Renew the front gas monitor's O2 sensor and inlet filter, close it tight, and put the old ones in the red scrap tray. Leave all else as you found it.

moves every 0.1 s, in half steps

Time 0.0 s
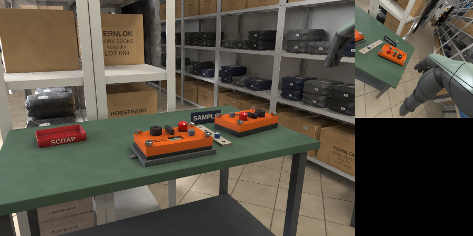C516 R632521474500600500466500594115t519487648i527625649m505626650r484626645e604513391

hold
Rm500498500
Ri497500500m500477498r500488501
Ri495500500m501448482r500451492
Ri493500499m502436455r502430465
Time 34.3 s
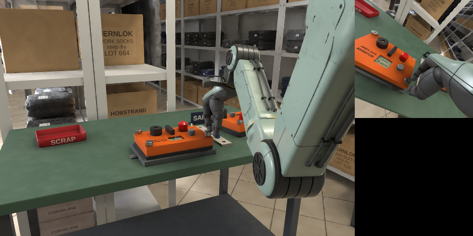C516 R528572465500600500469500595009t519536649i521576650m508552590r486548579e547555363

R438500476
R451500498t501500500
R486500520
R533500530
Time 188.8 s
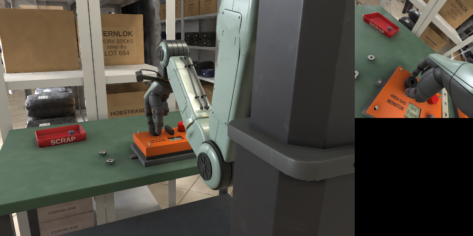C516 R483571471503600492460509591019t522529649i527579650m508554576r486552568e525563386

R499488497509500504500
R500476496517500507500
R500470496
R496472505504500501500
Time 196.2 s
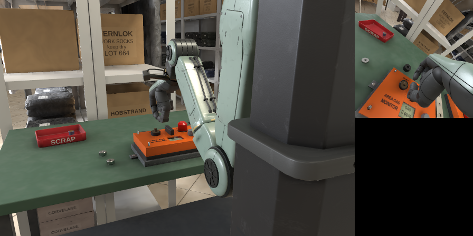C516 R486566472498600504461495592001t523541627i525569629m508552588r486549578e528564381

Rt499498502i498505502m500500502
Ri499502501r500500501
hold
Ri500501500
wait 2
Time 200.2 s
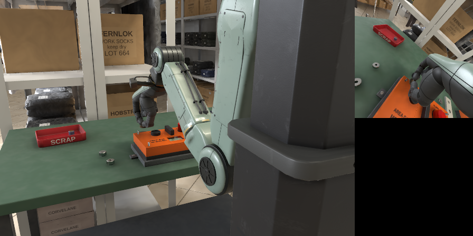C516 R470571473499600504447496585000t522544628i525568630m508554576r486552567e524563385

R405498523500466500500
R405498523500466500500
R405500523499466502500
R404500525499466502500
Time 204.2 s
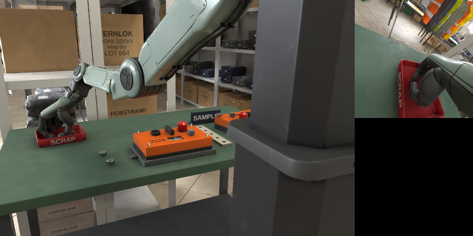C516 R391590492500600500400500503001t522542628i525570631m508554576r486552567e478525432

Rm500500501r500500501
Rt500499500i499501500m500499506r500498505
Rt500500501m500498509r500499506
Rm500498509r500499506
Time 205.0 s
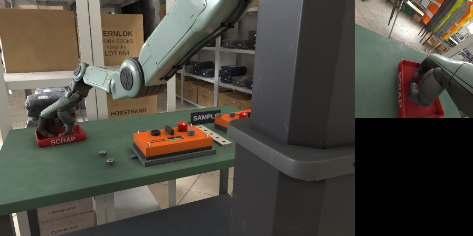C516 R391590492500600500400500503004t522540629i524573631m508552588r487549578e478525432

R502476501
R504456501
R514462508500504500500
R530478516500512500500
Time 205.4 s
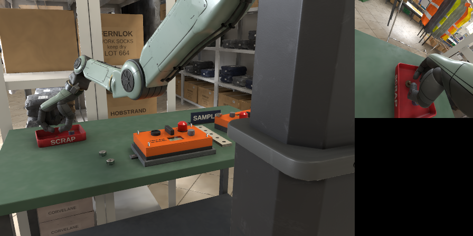C516 R393583493500600501400500504004t522540629i524573631m508552589r487548580e480526431

R556490533500520500500
R581496547499528502500
R594500552499530502500
R595500552500532500500
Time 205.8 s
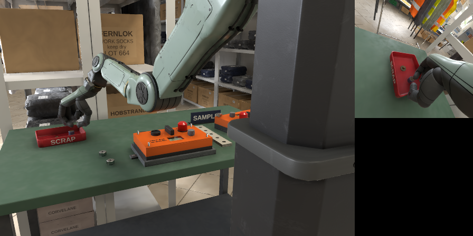C516 R409581502499600501403499524003t522540629i524573631m508552589r487548580e490535430

R595500554501532498500
R593500553501532498500
R595500554500532500500
R595500554502532501500
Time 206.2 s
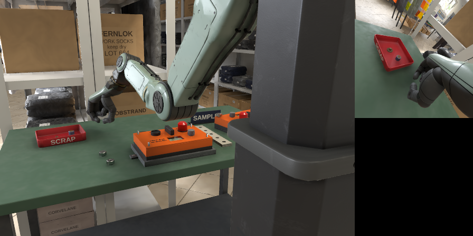C516 R430581514499600501412498547003t522540629i524573631m508552589r487548580e500540430

R595500554503532499500
R594500552501532498500
R593500554500532500500
R595500554502534501500
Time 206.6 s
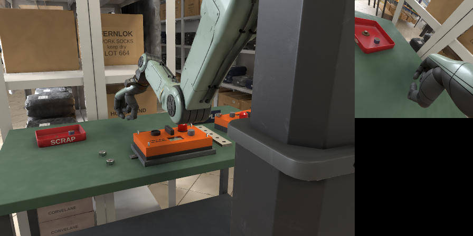C516 R451581527499600502426498568003t522540629i524573631m508552589r487548580e509542430

R595498554503532499500
R594498552501532498500
R593500554502532501500
R593500553503532499500
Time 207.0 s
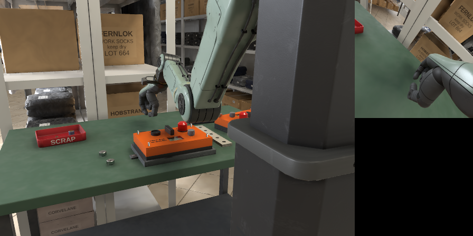C516 R473581539498600503446497584003t522540629i524573631m508552589r487548580e515542433

R595500552501532498500
R595498554502534501500
R593498554502534501500
R593500553503532499500
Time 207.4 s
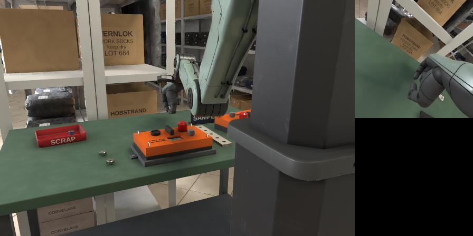C516 R494581551499600504469496595003t522540629i524573631m508552589r487548580e521539438

R593500553503532499500
R593500553503532499500
R593498553503532499500
R590498550501532498500
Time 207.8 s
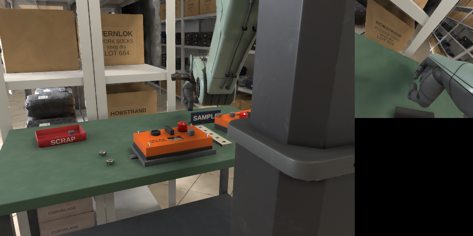C516 R515581563500600505494495600003t522540629i524573631m508552589r487548580e527533445

R578498543501528498500
R563498537503522499500
R549498530503518499500
R540498524502514501500
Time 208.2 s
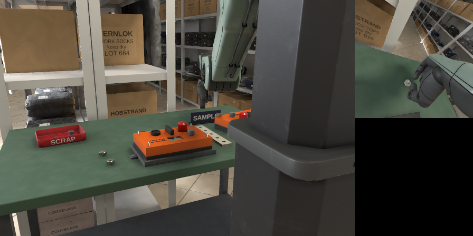C516 R531581572500600505512495599003t522540629i524573631m508552589r487548580e531525452

R523500513500508500500
hold
hold
R498500499
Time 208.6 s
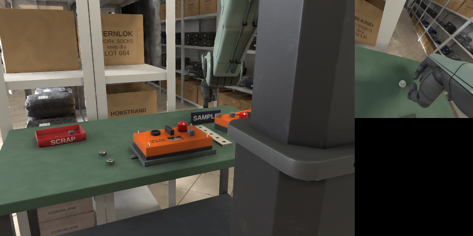C516 R534581573500600505516495599003t522540629i524573631m508552589r487548580e532522454

hold
hold
hold
R483504504
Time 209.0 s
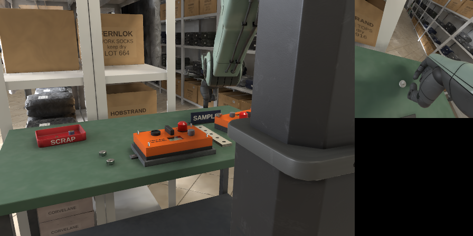C516 R533581574501600505516495599003t522540629i524573631m508552589r487548580e532522454

R469512507
R476530506
R490544503
R500540500
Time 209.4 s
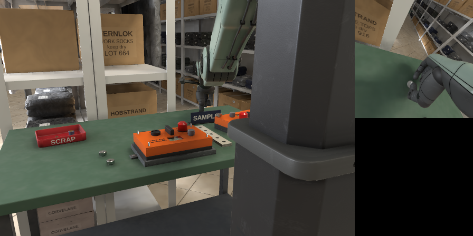C516 R529588574501600504516495599003t522540629i524573631m508552589r487548580e530519456

R503524499
R503512499
R500508500
hold
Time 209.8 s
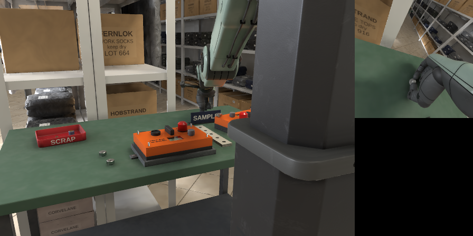C516 R529591575501600505516495599003t522540628i524573631m508552589r487548580e530518457

hold
Rt500501500i500498500
Rt500505500i500495500
hold
Rt500499500i500495500
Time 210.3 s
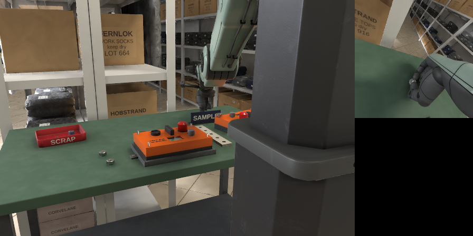C516 R529591574501600505516495599000t522543629i524569631m508552589r487548580e530518457

Rt500499500i500499500
Rt501502498i501498498m500500498r500500498
Rt501507497i501497497m500500496r500500496
Ri501496497
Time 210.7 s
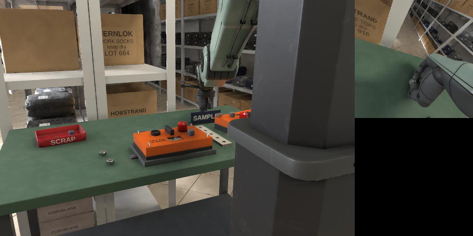C516 R529591574501600505516495599000t522543628i525568629m508552587r487549578e530518457

Rt501506498i501495498m500500496r500500496
Rm500500496r500500497
Rm500500496r500500497
Rm500500496r500501497
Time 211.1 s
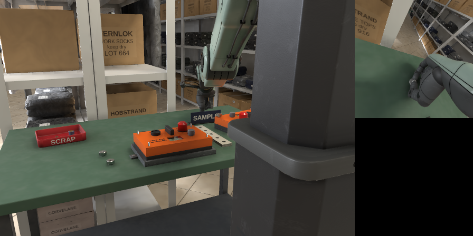C516 R529591574501600505516495599000t522544628i525568630m508552582r487549574e530518457

hold
Rm500500496r500501497
R500498500
R500496500m500501497r500501497
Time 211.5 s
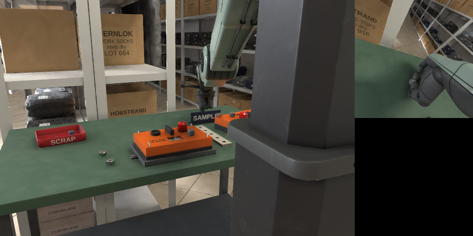C516 R529591574501600505516495599000t522544628i525568630m508552578r487550570e530518457

R500492500
R500488500
R500484500m500501499r500501499
R500480500
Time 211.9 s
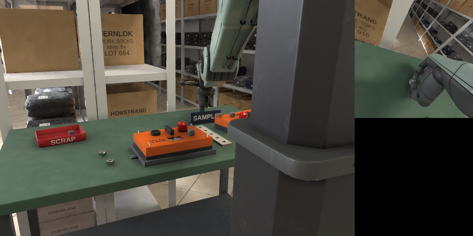C516 R529589574501600505516495599000t522544628i525568630m508553576r487551568e530519456

R500464500
R500452500
R500466500
R500488500
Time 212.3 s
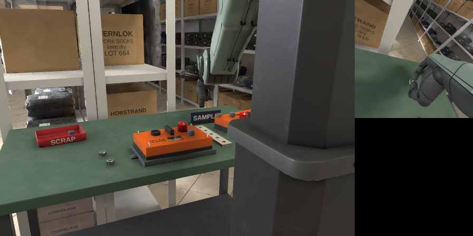C516 R529581574501600505516495599000t522544628i525568630m508554575r487551568e530521455

hold
hold
R500476500
R498454499
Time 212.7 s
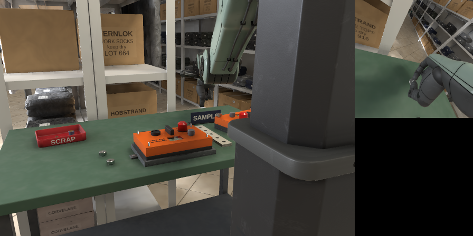C516 R529578575501600505516495599000t522544628i525568630m508554575r487551568e530521455

R499448497
R500456500
R500474500500500500500
R500492500
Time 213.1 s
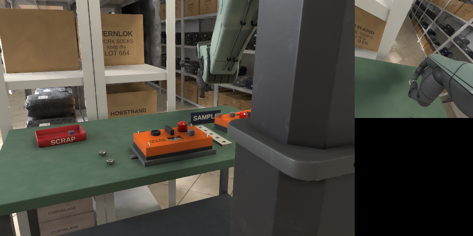C516 R529569574501600505516495599000t522544628i525568630m508554575r487551568e530521455

hold
hold
hold
B494500500
